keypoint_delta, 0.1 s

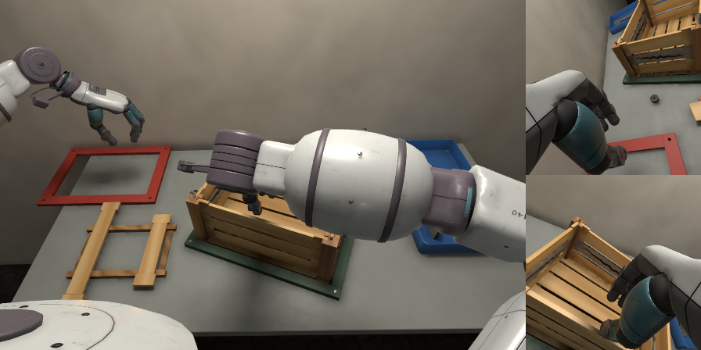R -22 553 480, 2 100 2, 35 -2 94, 32, tips 21 31 153, 30 83 155, 6 84 155. L -408 566 726, 0 100 -1, -95 0 -32, 35, tips 22 -31 153, 30 -86 154, 6 -85 154. Base. Camera 764, -2 71 71, 100 3 0

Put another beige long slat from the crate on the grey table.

R517496543498500496502500504t500499500i500502500m500502500 L500500501505500501496500498t500500500i500500500m500500500 B500500500
